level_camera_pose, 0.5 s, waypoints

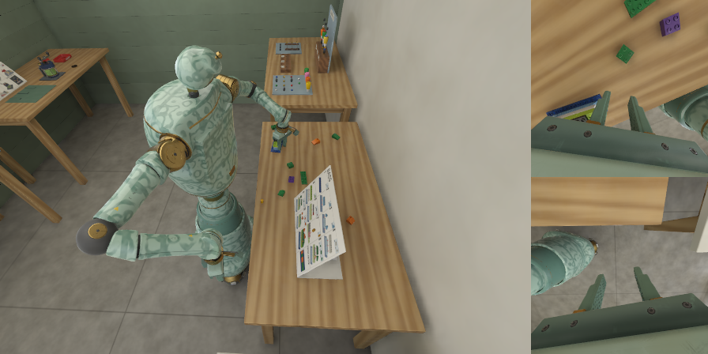R -196 909 356, 0 100 -1, 17 -1 -99, 50. L 66 966 1102, 0 100 0, -71 -1 -70, 32. Base. Camera 1087, -2 74 67, 100 3 0
R451727339500600499517499401050 L517742526500600500429499430032 B500500500

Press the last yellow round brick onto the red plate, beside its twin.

L501747478499600499401499485032
